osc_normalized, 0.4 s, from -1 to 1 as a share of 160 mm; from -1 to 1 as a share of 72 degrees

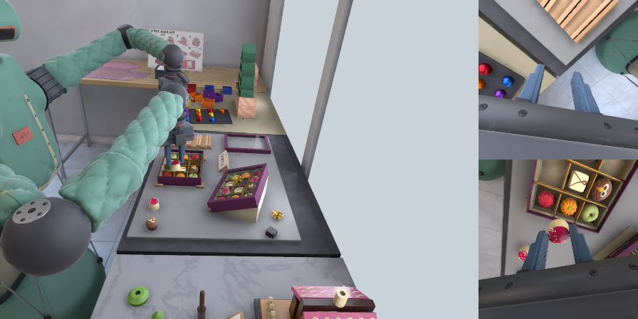R 634 -96 927, 0 -1 -100, 86 51 0, 32. L 579 307 960, 0 0 -100, -86 -51 0, 40. Base. Camera 745 -923 1428, 10 86 -50, 99 -6 9

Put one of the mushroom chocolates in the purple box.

[-0.136, 0.305, -0.107, 0.001, 0.007, 0.578, 0.42, 0.000, 0.000, 0.000, 0.000, 0.000, 0.000, 0.27, 0.000, 0.000, 0.000]
